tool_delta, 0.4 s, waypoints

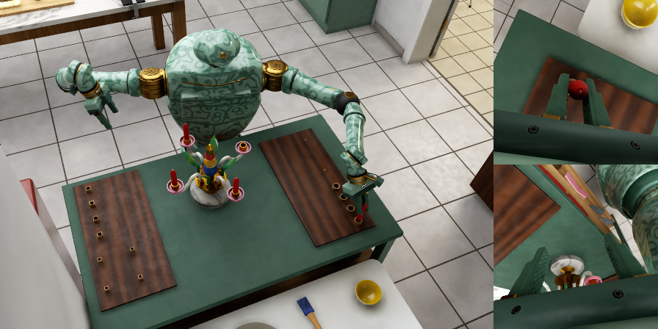R -433 1268 1218, 34 94 -3, 11 0 99, 70. L 473 1412 946, 28 87 -41, -82 0 -57, 18. Base. Camera 1509, 3 78 63, 100 -4 0

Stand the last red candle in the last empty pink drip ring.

R500500500 L502499498500500500491
